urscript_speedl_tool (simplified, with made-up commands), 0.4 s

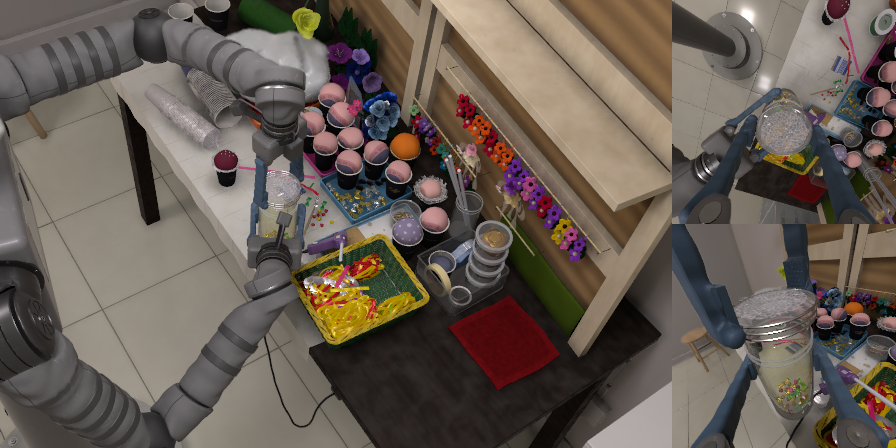R -26 1287 1014, 1 31 95, 100 0 -1, 77. L -25 1199 1009, 0 100 0, 68 0 74, 82. Camera 2234, 6 79 61, 100 -7 0

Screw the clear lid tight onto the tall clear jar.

right: speedl(in_tool([0.000, 0.000, 0.000, 0.00, 0.00, 0.00]), a=5)
right: rq_move(116)
left: speedl(in_tool([0.001, -0.005, 0.022, 0.00, 0.00, 0.00]), a=5)
left: rq_move(103)
